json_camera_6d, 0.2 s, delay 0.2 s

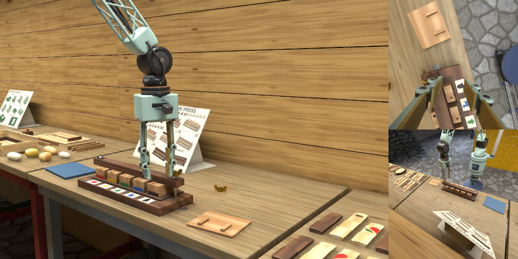R -113 128 1193, 2 98 18, -91 9 -41, 58. Base. Camera 1306, -1 -98 -17
{"arm": {"position": [-0.113, 0.128, 1.193], "rotation": [0.423, 0.154, -0.893, -0.906, 0.091, -0.414], "gripper": 0.058}, "base": [0.000, 0.000, 0.000]}

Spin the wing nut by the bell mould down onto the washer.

{"arm": {"position": [-0.114, 0.121, 1.234], "rotation": [0.551, 0.138, -0.823, -0.835, 0.100, -0.542], "gripper": 0.058}, "base": [0.000, 0.000, 0.000]}
